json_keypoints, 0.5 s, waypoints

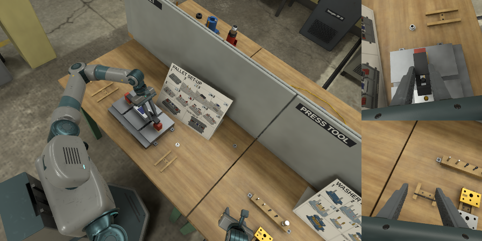R 554 -413 181, 48 22 -85, 42 -91 0, 62. L 510 247 121, 11 -49 -87, -97 -23 0, 30. Base. Camera 185 -336 1239, 35 37 -86, 83 -54 10
{"right": {"points": [495.8, -440.0, 282.3, 536.5, -376.3, 180.6, 571.1, -450.4, 180.8]}, "left": {"points": [496.5, 305.3, 224.9, 485.9, 241.2, 121.0, 534.4, 252.5, 121.0]}, "base": [0.0, 0.0, 0.000]}

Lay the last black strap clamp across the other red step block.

{"right": {"points": [495.9, -439.8, 282.4, 536.7, -376.1, 180.7, 571.3, -450.2, 181.0]}, "left": {"points": [496.2, 305.9, 206.3, 500.0, 245.1, 102.4, 519.9, 249.7, 102.4]}}
